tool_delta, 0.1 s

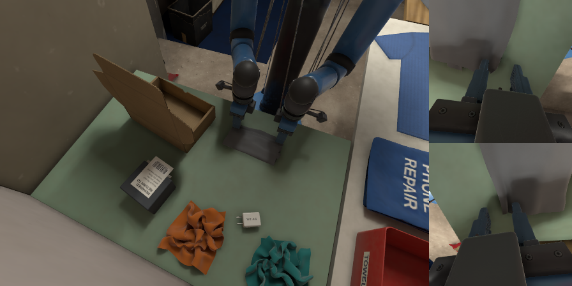R 75 674 454, -2 100 -4, -41 -5 -91, 36. L 227 674 388, -2 100 -5, 41 5 91, 36. Base. Camera 702, -2 88 47, 100 2 0

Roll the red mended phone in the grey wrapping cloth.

R499499499499500500500 L500500498501501500540 B500500500
